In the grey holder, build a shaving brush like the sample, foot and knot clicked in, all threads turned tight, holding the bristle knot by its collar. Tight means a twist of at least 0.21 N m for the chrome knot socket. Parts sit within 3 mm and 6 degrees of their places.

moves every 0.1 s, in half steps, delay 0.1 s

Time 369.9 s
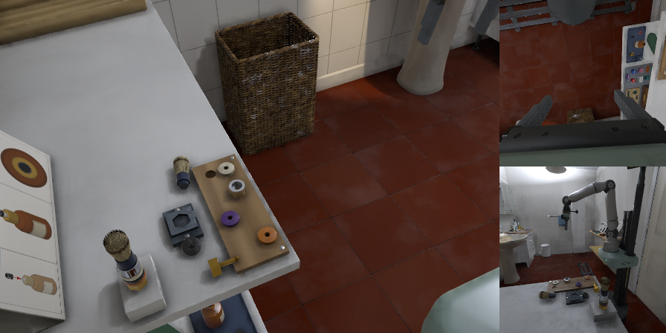C546 R586594413490599505406492467110e614509327

hold
R489506491501494502500
R469514476499486503500
R447524460497476505500
R429532447499466509460
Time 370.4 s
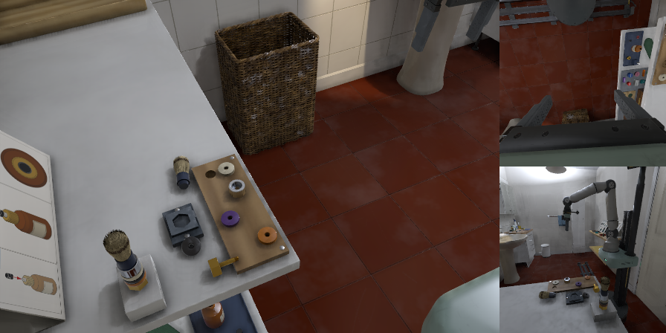C546 R581596410488599503409491460110e614509326

R420536439501460510460
R417536438501460510460
R418536440502460512460
R420536439502458514484
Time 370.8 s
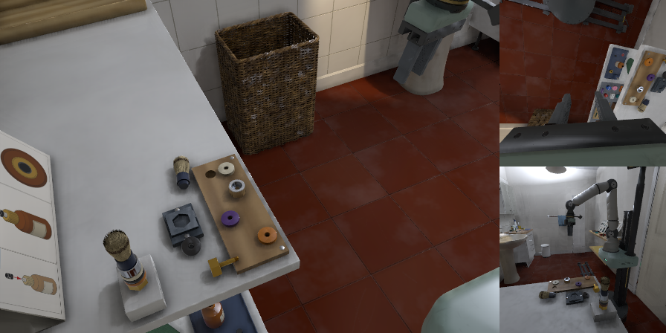C546 R563604397480598499426485435030e611508323

R419536438502458514500
R417536438502458514500
R418536440505458515500
R420538439505458515500
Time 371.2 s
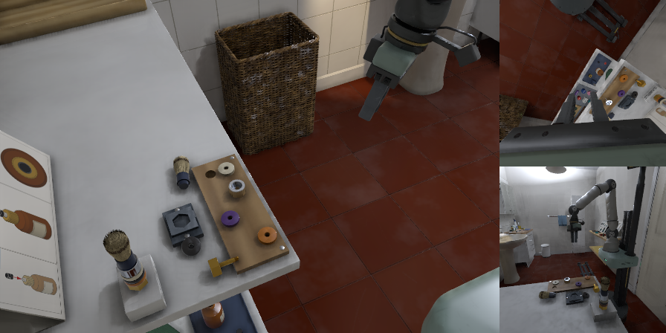C546 R545612383472596493453480414025e610509326

R419536438507458515500
R417536438507460517500e493512551
R417536438508460518500e490516562
R419536442509460520500
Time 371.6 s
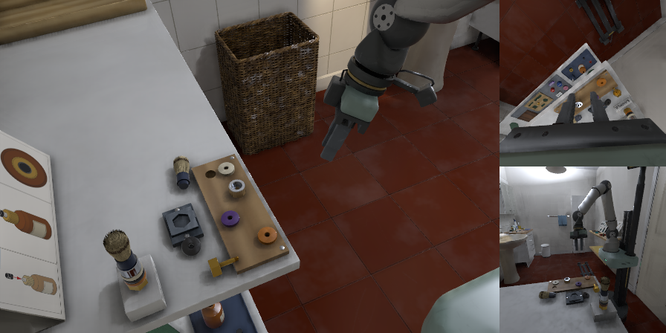C546 R524622368462592487490482402025e607512339

R418536440510462520500
R417536438512462517500
R417536438512466517500
R418536440510470518500
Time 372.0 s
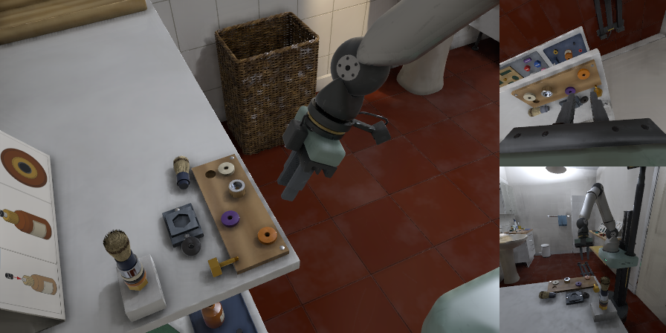C546 R508629356456588483517490402025e602516350

R426534444509476514500
R432532450507482510500
R446524461505486509500
R465516475504492505500
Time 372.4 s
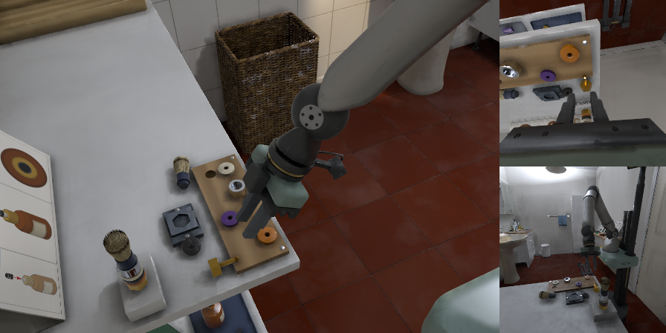C546 R492636343451585480535498406025e587523357

R481508487
R492502494501498502500
hold
hold
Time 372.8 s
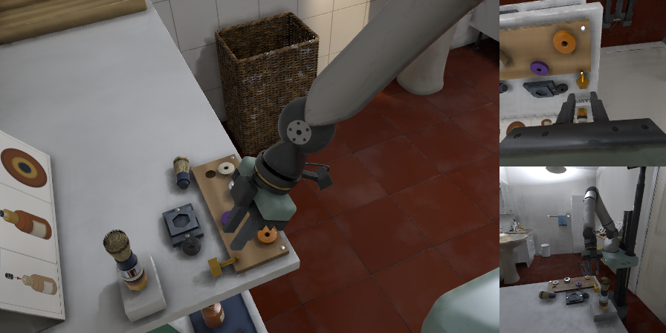C546 R488638341449584480538500407025e582525358

R499504498
R495524497500502500500
R488544495
R482556491500502500500
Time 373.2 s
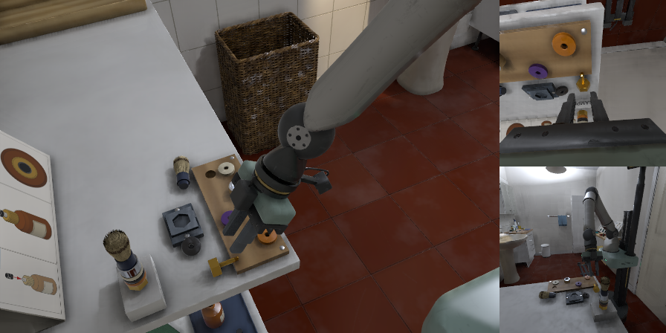C546 R487642341449584480537500407025e581527358

R482558491
R487546494
R492532496
R497516499
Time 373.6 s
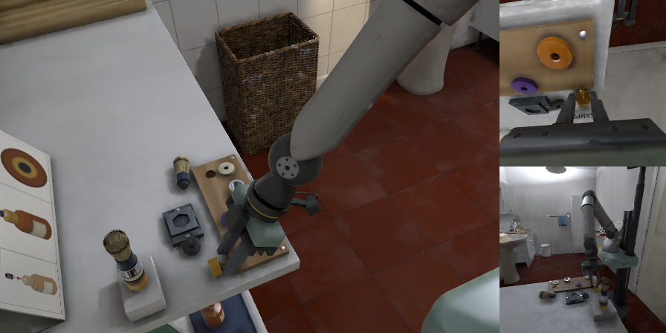C546 R484653339449584480536500407025e571534361

hold
R500500500
R500500500500500500474
hold
hold
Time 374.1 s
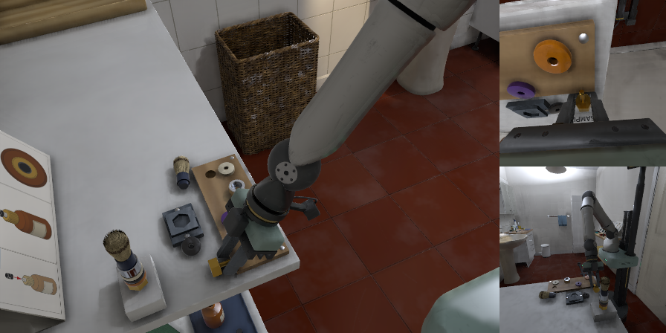C546 R484654339449584480536500407014e570535362

hold
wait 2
R497472503507496502500
R492448507514488506500
R487446511530474509500
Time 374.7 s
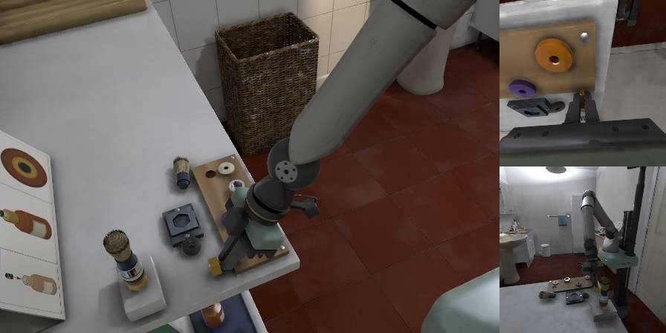C546 R483652340449584481538502407007e571533360

R481456521543464511500
R479466519550460513500
R479476521554458512500
R479486521553458508500
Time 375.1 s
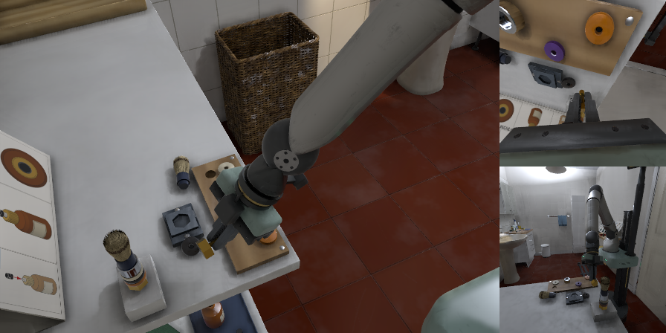C546 R480642343445583493558532425007e572526348

R479490521554460506500
R481496521556460505500
R483498518556460503500
R481498521554462499500
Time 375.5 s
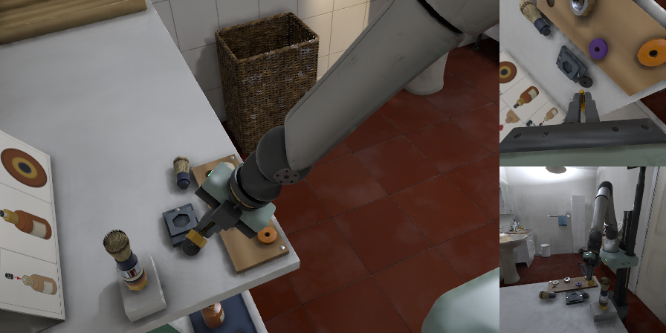C546 R475640348441580509574558467007e566523331

R481500521556464499500
R481500519558464496500
R481498519559464494500
R482500523558466492500e463540403
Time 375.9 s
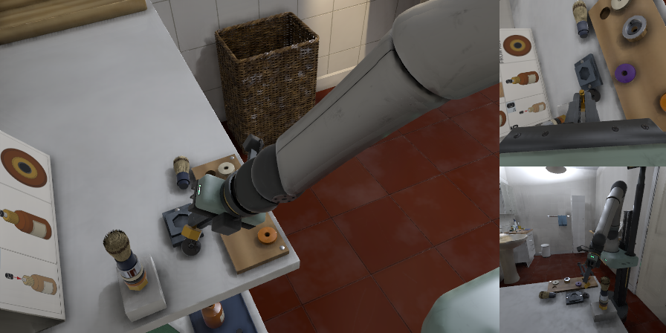C546 R471640352437574524578561516007e559526311

R479502521560468489500e463550403
R480504523559468488500e462566399
R478508522559470488500e460578400
R478512522555472487500e461588410
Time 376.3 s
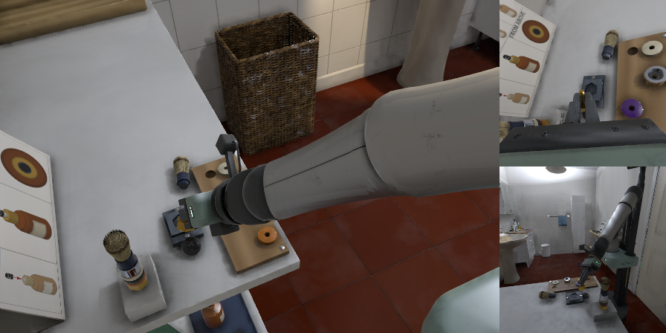C546 R467640357435565539572536559007e550537290

R478516522548478487500e463592424
R483516518537484490500e473576448
R490514514523490495500
R496508508
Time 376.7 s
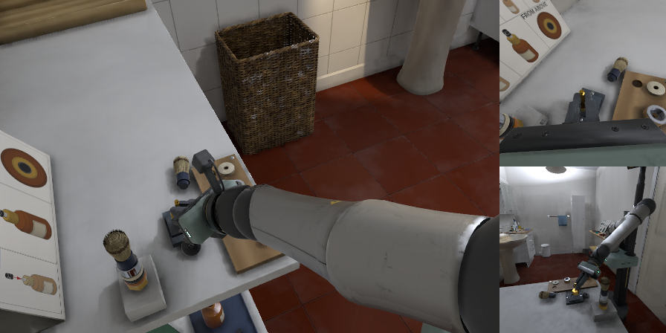C546 R462643361433556549562504579007e543555274

R499502503502500499500
hold
hold
R502502499
R502504499499498498500
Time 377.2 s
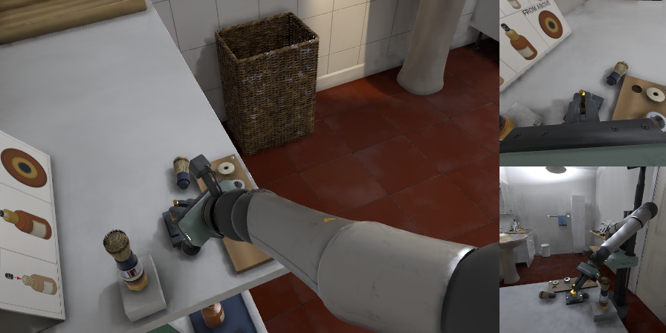C546 R461644362433555551560500580007e542558272

R501506502499496496500
R501506502497498497500
R500508500
R500508500
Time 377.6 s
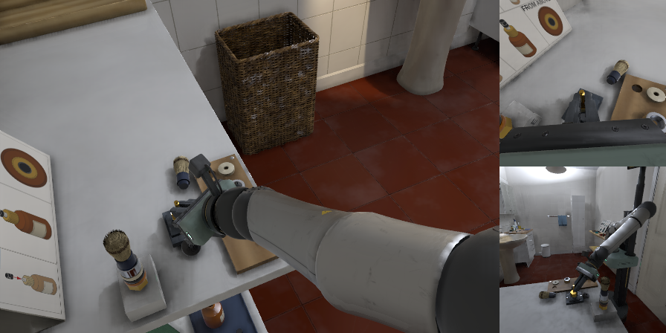C546 R461645363434557549559500581007e541557275

R500508500
R502508499
R502508499
hold
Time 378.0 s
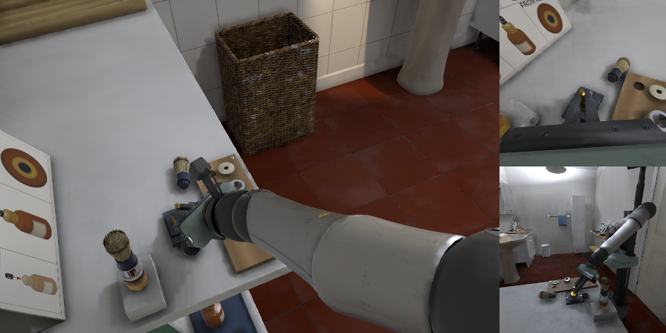C546 R461647362434557549559500581007e540558275

hold
R500502500
R500506500
R500510500
R500514500
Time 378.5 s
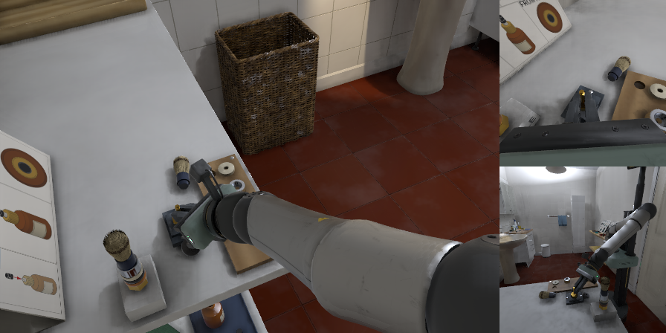C546 R461647362433556549559500581007e540560274

R500520500
R500524500
R502526499
R502530499
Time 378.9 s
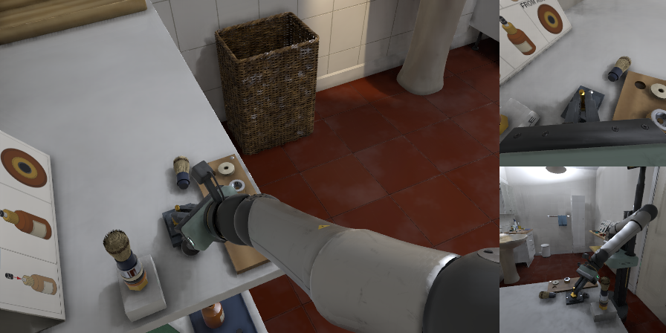C546 R461648363432555549559501581007e539561273

R502534499
R498502501499500498500
R500502500499500496500
hold
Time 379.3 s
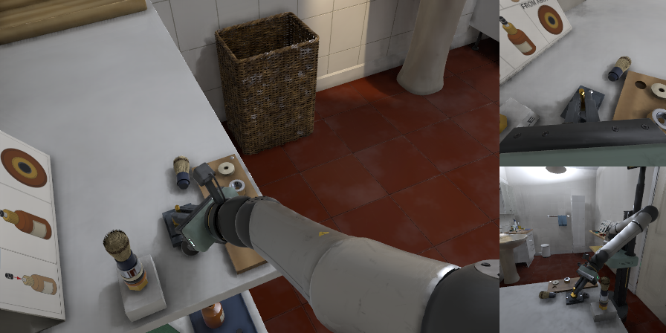C546 R461648363432554550559500581007e539563272

hold
hold
hold
R500502500499500496523
R502502499
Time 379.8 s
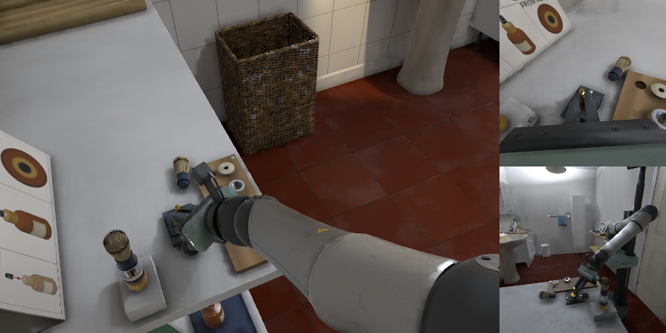C546 R461648363432555549559500581007e539562272

hold
hold
hold
hold
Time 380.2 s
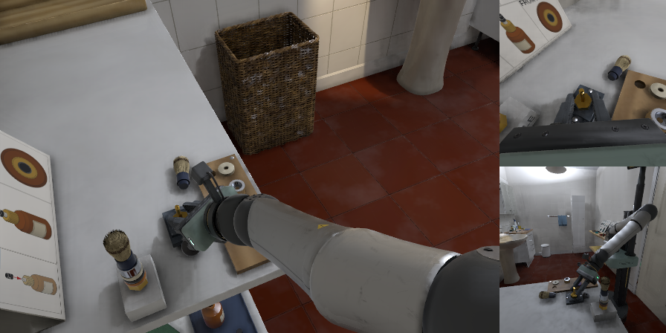C546 R462648362433556549559500581030e540561273

R500500500499500498500
R509484495
R522464489499498498518
R545454482498492492500
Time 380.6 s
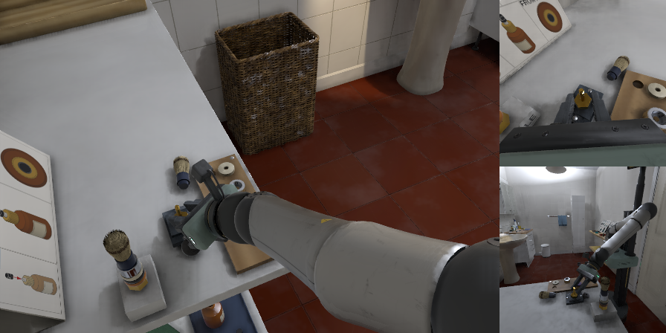C546 R463646362434557549559499581030e541559273

R565460479495484485500
R582478482493474477500
R595494482491466471500
R598502484489460472500
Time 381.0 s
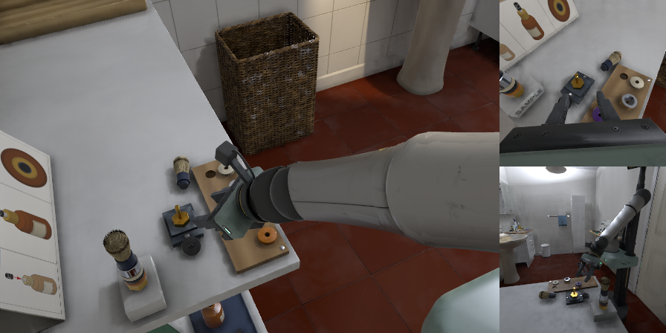C546 R479639357436567536546496589048e552539280

R595502482488460475500
R585504483490466480500
R574508487491472486500
R551510490493482490500
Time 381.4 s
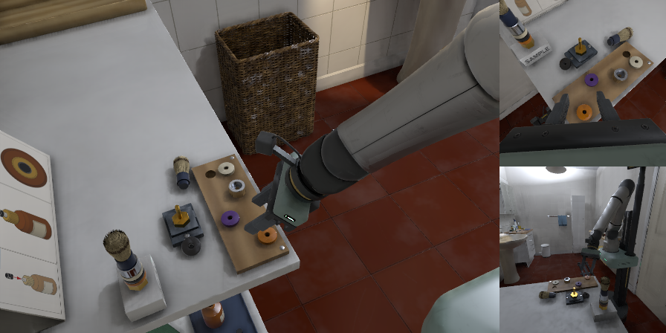C546 R498640353441579514519498598048e567522300

R532508496496490493500
R516506497
hold
hold
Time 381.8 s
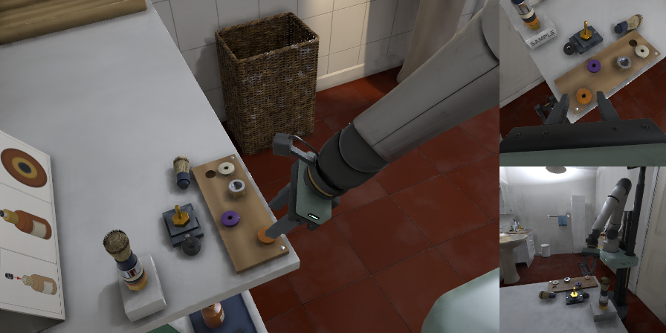C546 R505641352443582507512500599048e570520305

hold
R494518502
R488536502498498501500
R484542503
R486540502
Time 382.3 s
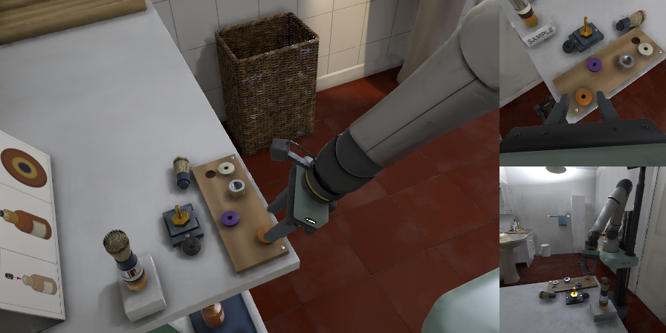C546 R503645352443582507512500599048e565523304

R489534499
R492524501
hold
R500502500
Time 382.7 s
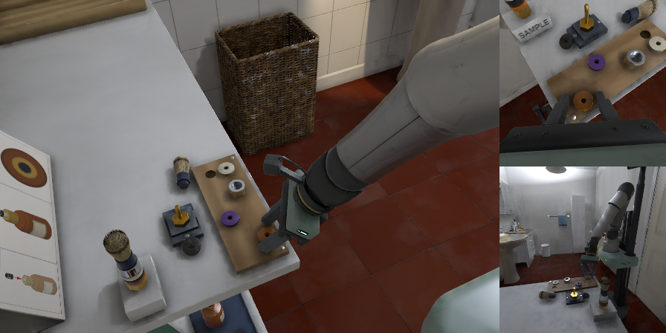C546 R501653353443582506512500599048e556529303

R500500500500500500460
R500502500500500500460
R500500500500500500460
hold
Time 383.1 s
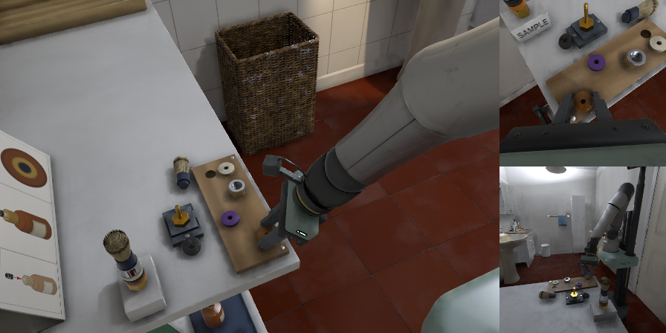C546 R501653353443582506512500599034e555530303

hold
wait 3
R498478501
R490458503500504500500
R461456510500514500500e530478503
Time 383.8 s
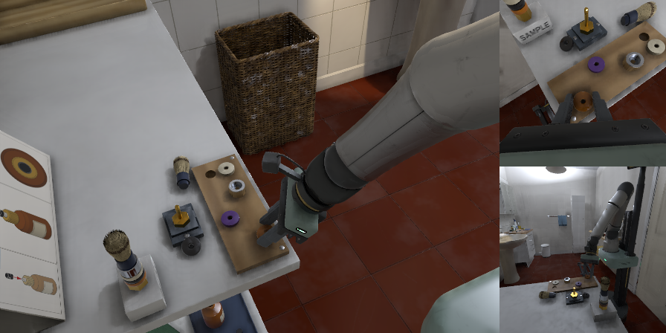C546 R500649353443582507512500599034e557528304

R430464516499522498500e507494502
R412470520499528498500
R409472523500530500500
R409476523502528499500e471524495
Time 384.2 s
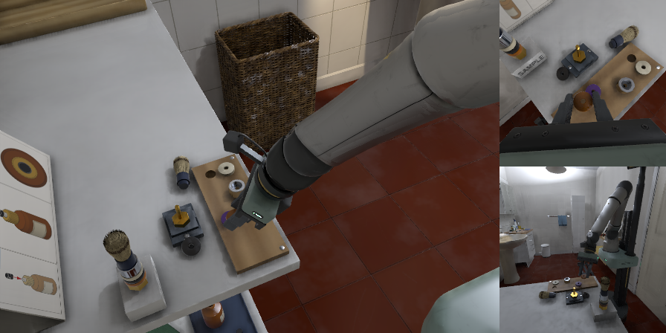C546 R482641357447583518532501595034e559526306

R412478522500526500500e454542460
R419484517501524502500
R431492514501520502500
R451500511501514502500
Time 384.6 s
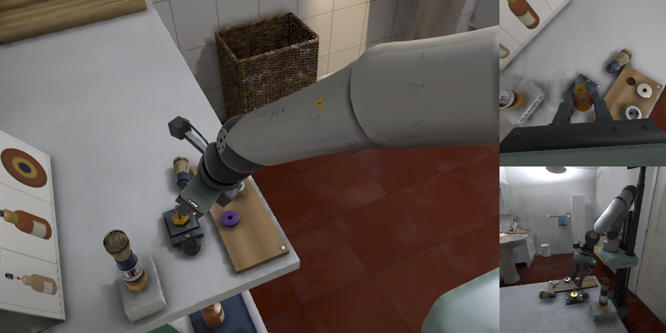C546 R464638362451583527548500588034e548538296

R471504507501508502500
R487502504501504502500
hold
R499500498
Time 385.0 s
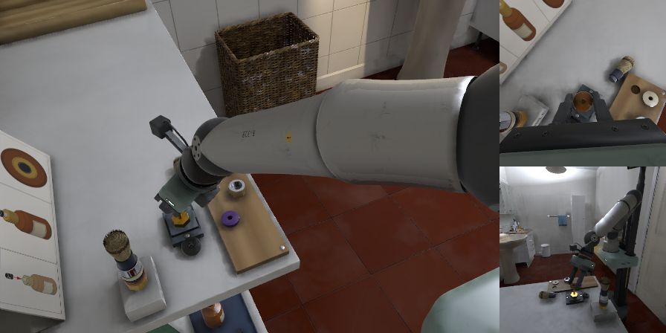C546 R460638363451582529552500586034e545541294

hold
R500502500
R503504501
R502506499
R502508499
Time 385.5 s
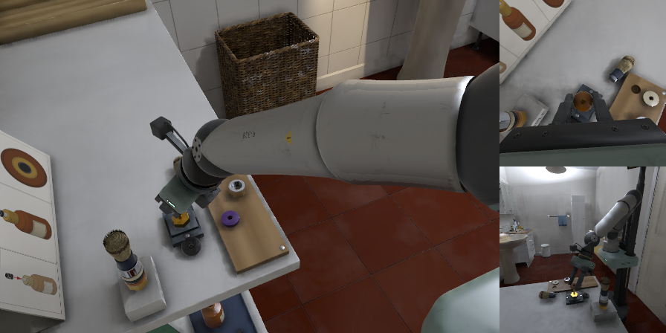C546 R460639363451582529551500586034e545541294

R502510499499500498500
R501510502
R500510500
R500512500
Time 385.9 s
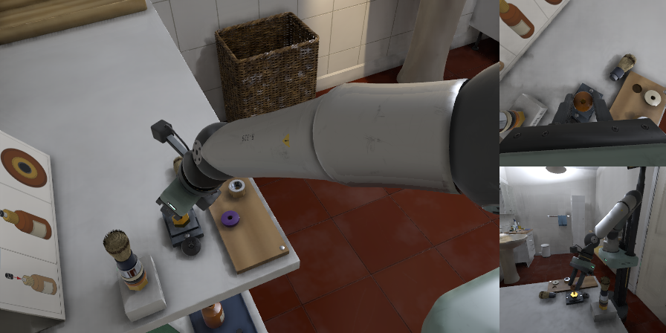C546 R460641363451582529552500586034e544542295

R500510500
R500508500
R500510500
R500510500
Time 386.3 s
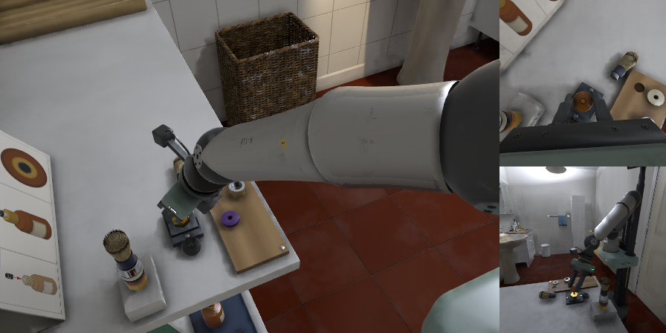C546 R460643363452582529551500586034e543543295

R500510500
R502508499
R502508499
R500510500
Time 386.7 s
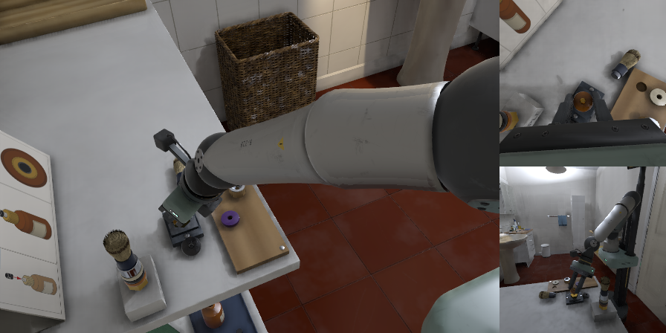C546 R460645363451582529551500586034e543543296

R500512500
R502510499
R502510499
R500510500
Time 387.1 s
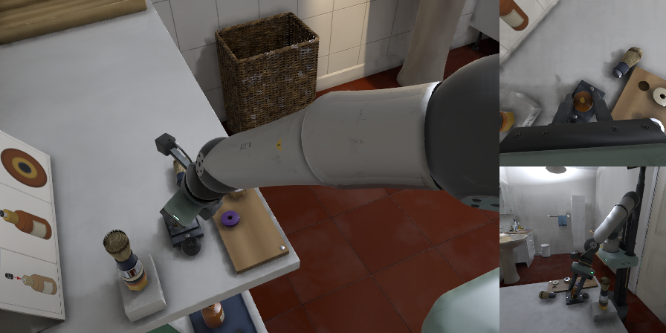C546 R460647363451582529551500586034e542544298

R500510500
hold
R502502499
hold
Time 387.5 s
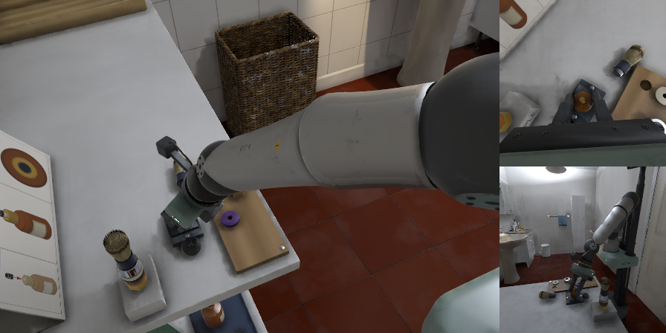C546 R460649363451582529551500586034e542544298

hold
R500502500500500500513
hold
hold
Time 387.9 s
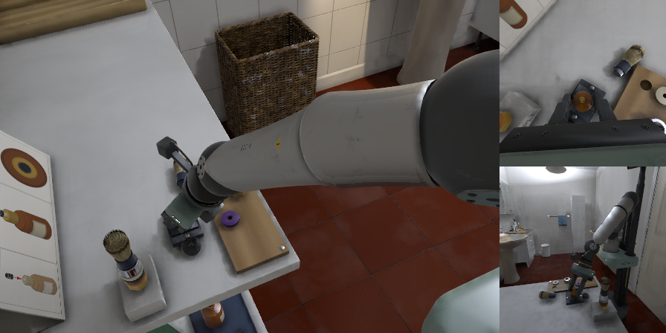C546 R460649363451582529551500586047e542544299

hold
hold
hold
R507474496
R514452491
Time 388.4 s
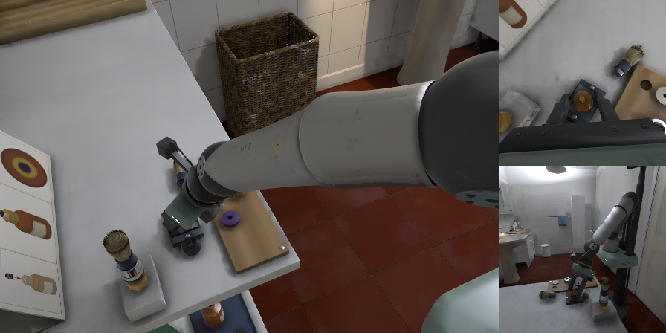C546 R461648363451582529551500586047e542544299

R511466494e524474503
R502492499e515476533
Re511478541
Re510482539
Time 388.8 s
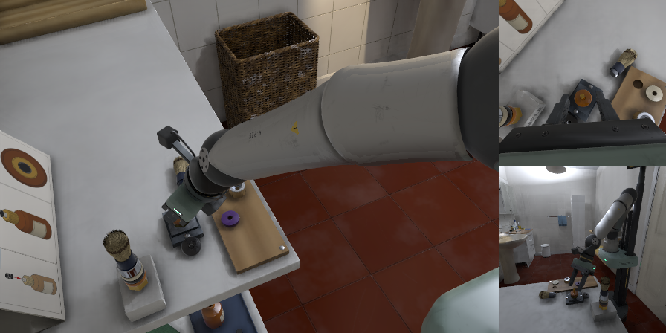C546 R462642362451582529552500586047e546539300

Re511486534
R500498500e509488529
Re506490525
Re505492523
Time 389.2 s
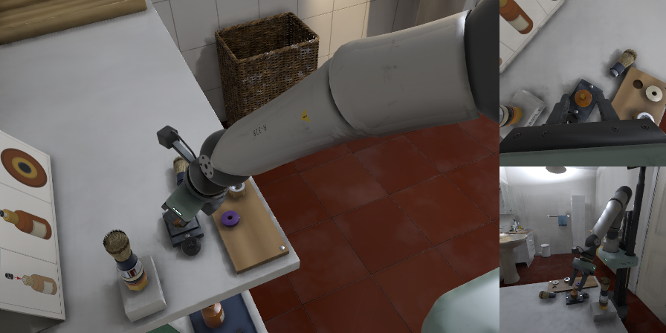C546 R462642362451582529551500586047e549535307

R501500497499504498500e504496505
R509494482499516496500e498508448
R517484467500528494500e498520396
R520486456503536491500e494540370
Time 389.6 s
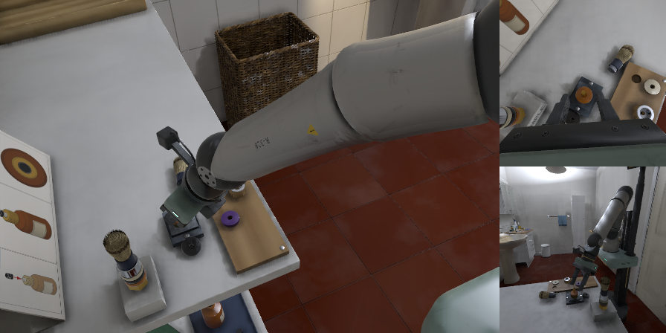C546 R464641359455583533558499581047e549535305

R519500454505546490500
R515510453506544492500
R511512461507532496500
R508510479506520498500e497538453
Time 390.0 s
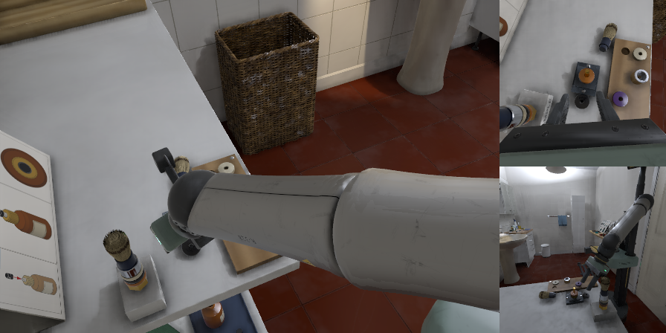C546 R468642349474584548581492558047e547550273

hold
R500502500
hold
hold
R497518503e490516495
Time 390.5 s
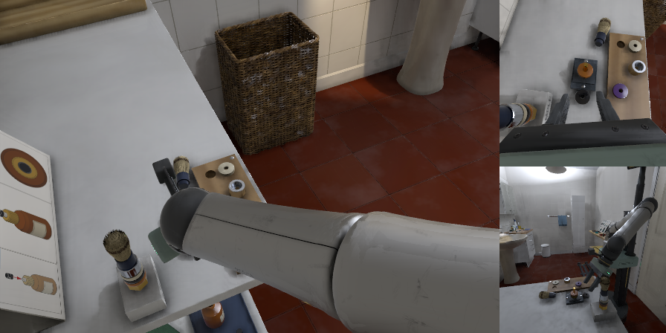C546 R468642348476584549583491555047e547552271

R496536508502498499500e482532491
R495546512e479538492
R495542512501498502500e480536496
R495534510
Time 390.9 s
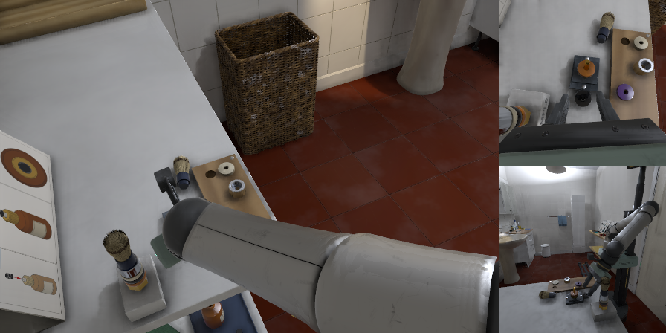C546 R467649349476583550583491555047e543557270

R496524508
R497512503
R500504500
hold
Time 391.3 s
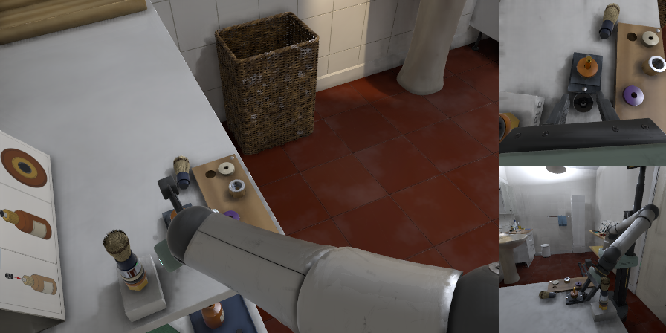C546 R466655351475583550583491556047e541561271

R500500500500500500460
R500500500500500500460
R500500500500500500461
hold
